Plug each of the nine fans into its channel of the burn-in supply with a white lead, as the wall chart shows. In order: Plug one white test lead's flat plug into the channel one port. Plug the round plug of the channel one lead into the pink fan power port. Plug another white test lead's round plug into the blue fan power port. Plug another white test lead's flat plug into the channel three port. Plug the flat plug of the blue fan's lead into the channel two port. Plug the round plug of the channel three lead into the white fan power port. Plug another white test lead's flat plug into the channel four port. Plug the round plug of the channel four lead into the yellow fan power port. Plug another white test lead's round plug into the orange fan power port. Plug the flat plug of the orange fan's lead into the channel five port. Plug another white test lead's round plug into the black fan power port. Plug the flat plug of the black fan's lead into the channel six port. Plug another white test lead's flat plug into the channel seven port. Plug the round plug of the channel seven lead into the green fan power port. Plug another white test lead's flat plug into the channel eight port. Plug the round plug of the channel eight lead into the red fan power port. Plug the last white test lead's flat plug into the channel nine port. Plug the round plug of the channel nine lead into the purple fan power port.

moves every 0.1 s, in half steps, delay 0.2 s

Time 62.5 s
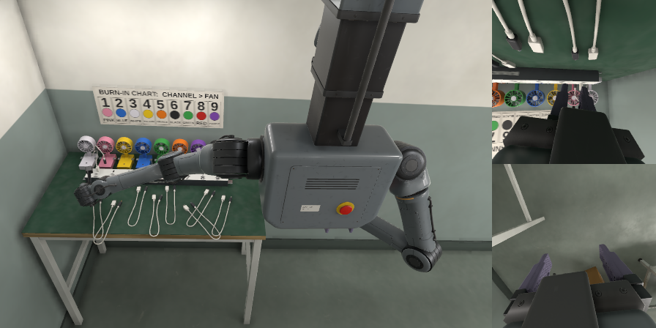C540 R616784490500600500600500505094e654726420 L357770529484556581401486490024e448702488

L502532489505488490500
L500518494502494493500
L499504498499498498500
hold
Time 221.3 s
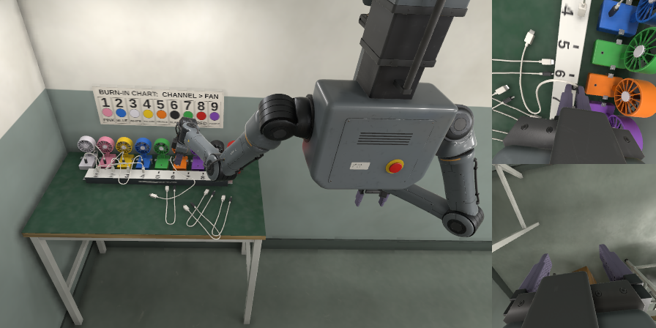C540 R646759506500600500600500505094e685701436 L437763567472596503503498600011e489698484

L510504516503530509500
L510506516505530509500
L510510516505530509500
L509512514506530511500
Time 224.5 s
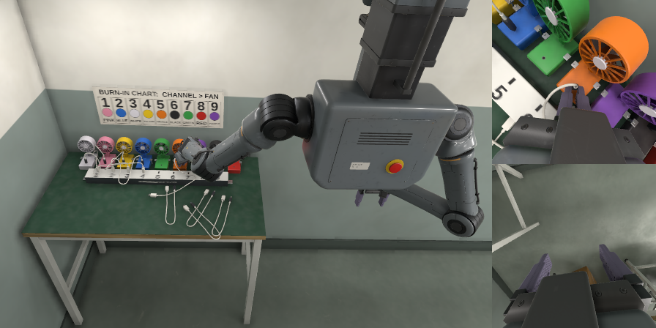C540 R646759506500600500600500505094e685701436 L437777582467583545581500559011e479692480

L502516499
L502518499
L502516499
L502516499
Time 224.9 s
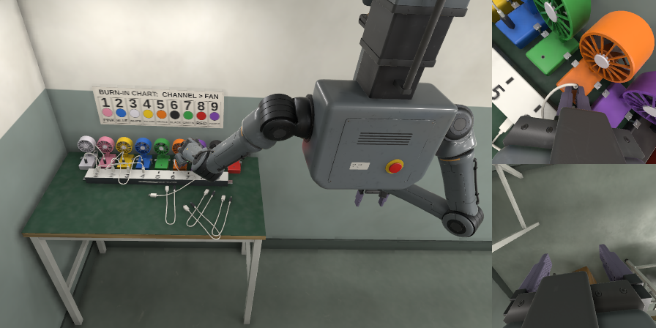C540 R646760506500600500600500505094e685701436 L437779582466583545581500559011e479693480

hold
hold
L502512499
L502506499
L502502499
L502496499
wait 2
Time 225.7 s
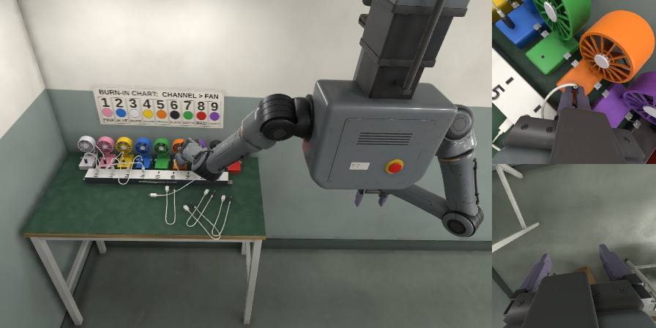C540 R646760506500600500600500505094e685701437 L437779582467583545581501559011e479693480

L503496501500500500515
hold
hold
L500496500
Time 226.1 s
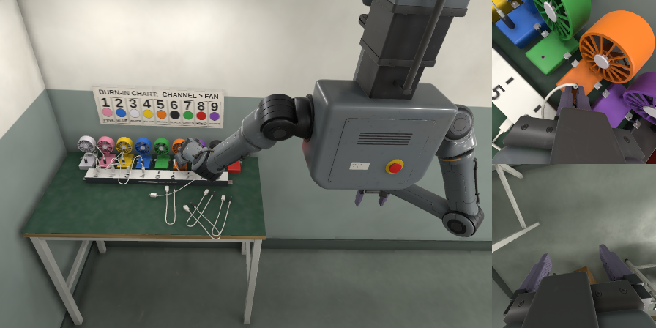C540 R646759506500600500600500505094e685701437 L437779582466583544580501559011e479693480

hold
hold
hold
L505476496500500500504
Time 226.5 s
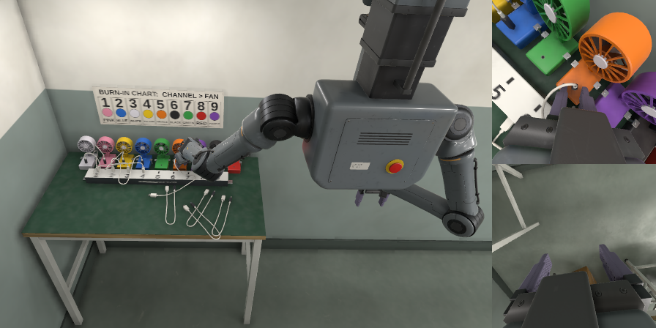C540 R646759506500600500600500505094e685701436 L437778582467583544581501559026e479693480

L509446490
L511420483
L515410482
L512428481496504501500
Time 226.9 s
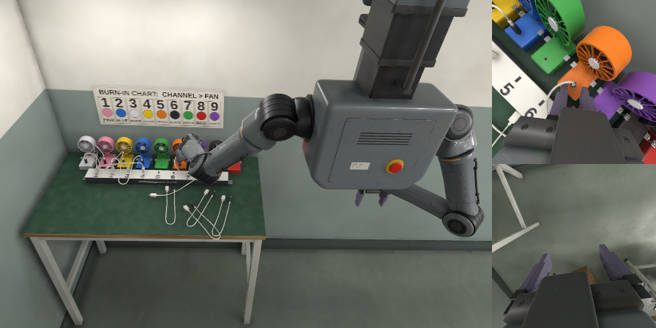C540 R646759506500600500600500505094e685701436 L439770580467583544581501559026e477693476

L505456479493508505500
L499478479489514512500
L495490479487518517500
L491496480485522518500e474476492
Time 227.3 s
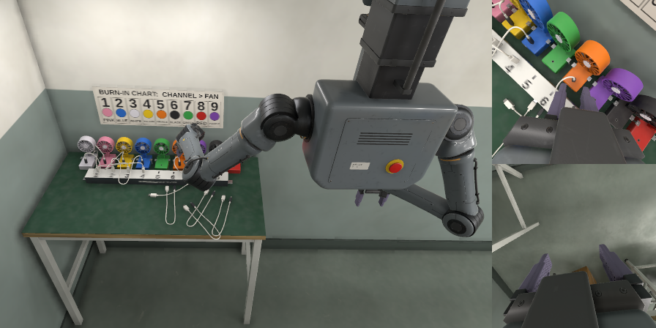C540 R646759506500600500600500505094e685701436 L441757576466583544582504557030e473691467

L486496479483522519500
L484494480483522519500
L486498479483522519500
L484498480483522519500
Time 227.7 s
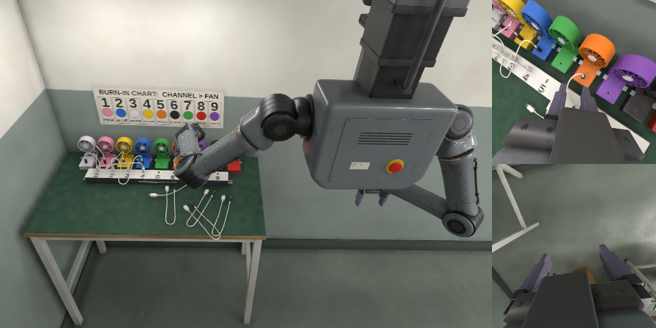C540 R646759506500600500600500505094e685701436 L438755571460583539589524540030e467686465

L483498481483522519500
L481498481483522519500
L481498481483522519500
L483496481483522519500
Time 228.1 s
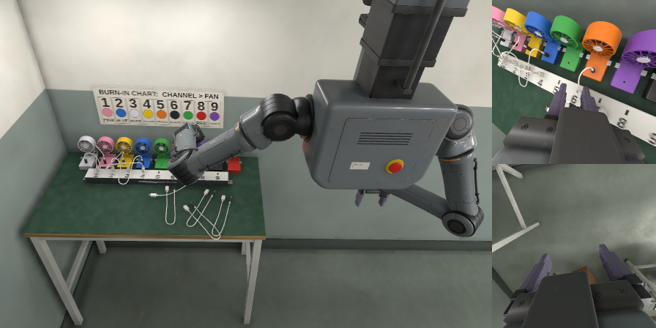C540 R646759506500600500600500505094e685701436 L434754566455582536589541520030e463681463

L484498480483522519500
L484500480483520519500
L487500481481520517500
L487500481478520516500
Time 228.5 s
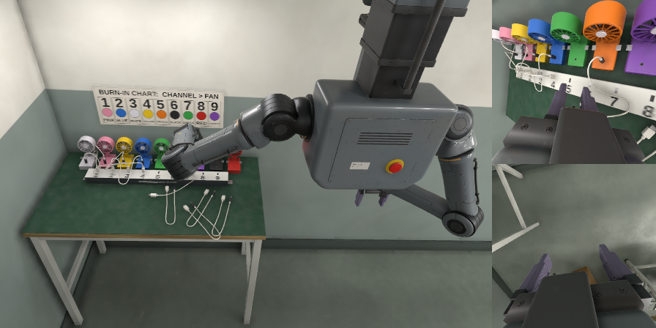C540 R646759506500600500600500505094e685701436 L430754562449579534584555498030e458676462

L486500479477520514500
L484500478477520514500
L484502480480520516500
L486504479478520516500
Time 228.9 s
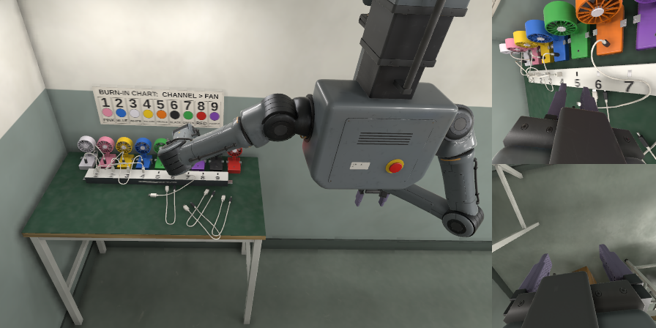C540 R646759506500600500600500505094e685701436 L427754557444578529574562476030e456672462

L486504479477520514500
L486502479477520514500
L486502479478518516500
L487504481480518516500
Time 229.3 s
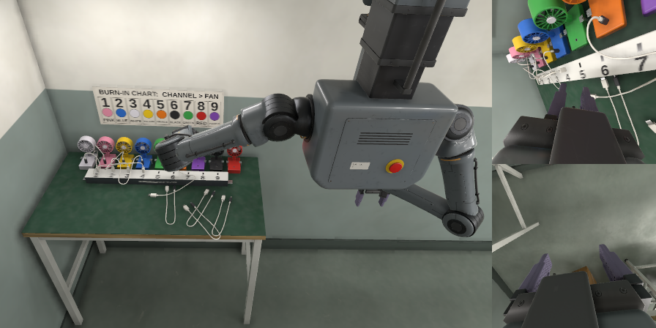C540 R646759506500600500600500505094e685701436 L424754553440575525561564454030e454668463

L487506481480520516500
L487506481477520514500
L488506483476518515500
L488506483476516515500
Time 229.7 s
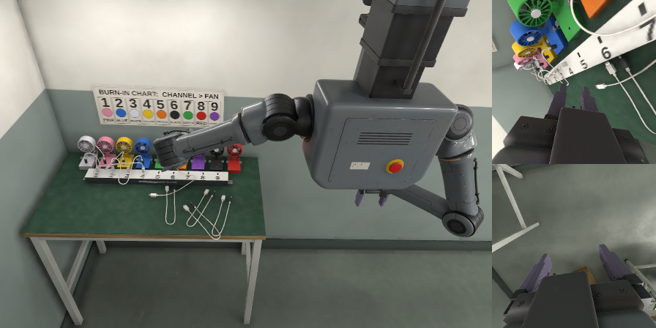C540 R646759506500600500600500505094e685701436 L421755548434572523545562435030e452666463

L490510482473514514500
L490512482473514514500
L490518484473514514500
L488520485473514514500
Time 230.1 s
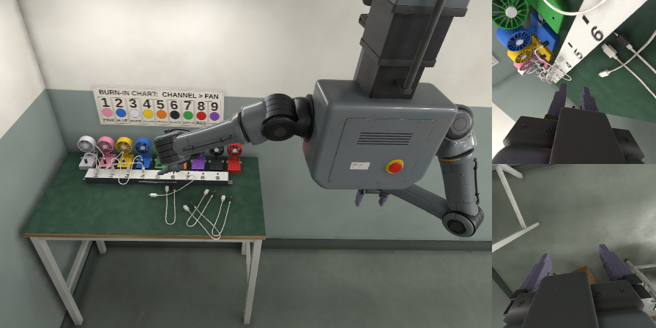C540 R646759506500600500600500505094e685701436 L418757545429568517530551419030e452665465

L490524484473514514500
L490526484473514514500
L490528484473514514500
L490530484473514514500
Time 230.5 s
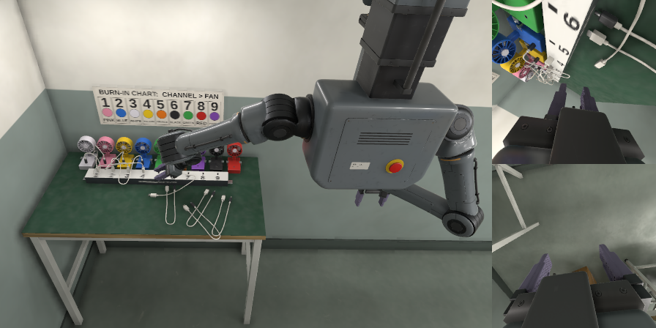C540 R646759506500600500600500505094e685701436 L416762541423563511515535408030e454667468

L490532484472514512500
L490540482474514509500
L489548481474514509500
L492546484477510508500
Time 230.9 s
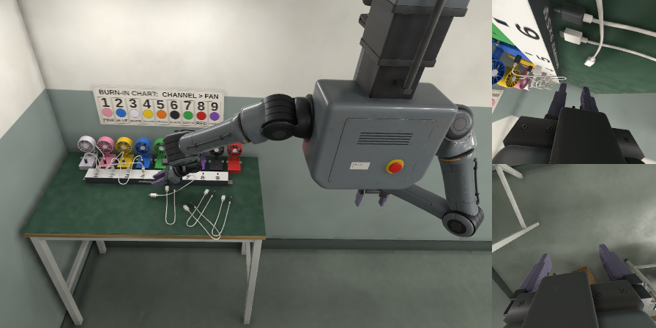C540 R646759506500600500600500505094e685701436 L414769538419558507502515401030e457671473

L494534489484508503500
L496518495492504501500
hold
hold
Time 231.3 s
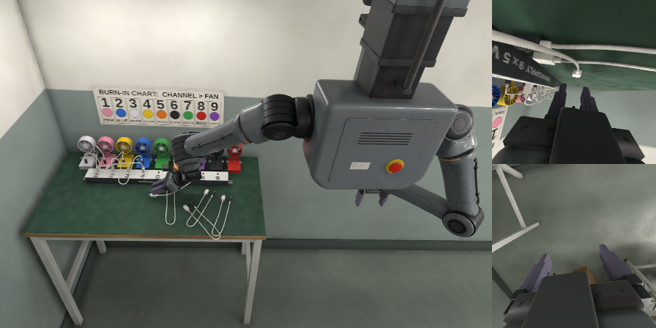C540 R646759506500600500600500505094e685701436 L412778535417555505494500400030e462676478

hold
hold
L500508500500500500496
L500516500500498500500
L501520502
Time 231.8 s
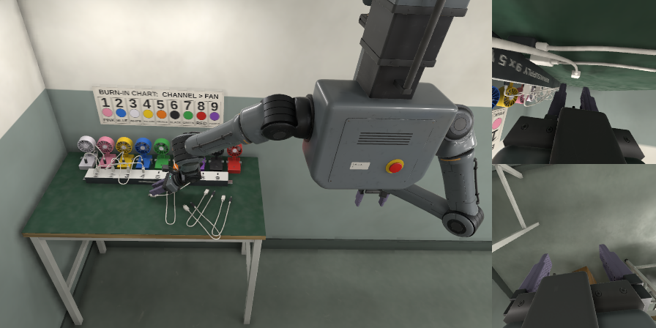C540 R646759506500600500600500505094e685701436 L412778535416555504495500400030e462676478

L499518503500498500506
L499518503501498502500
L499516503501498502500
L501510502
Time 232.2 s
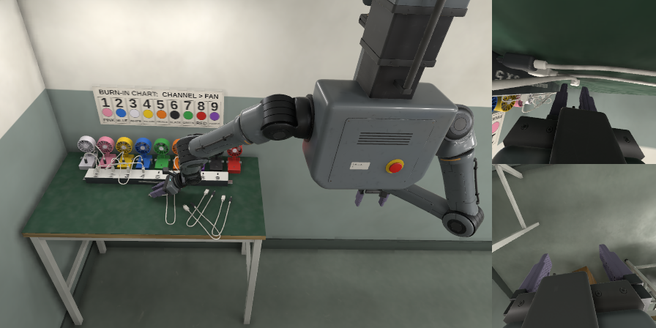C540 R646759506500600500600500505094e685701436 L412782535416555503496500400026e466679480

L500504500
hold
hold
hold
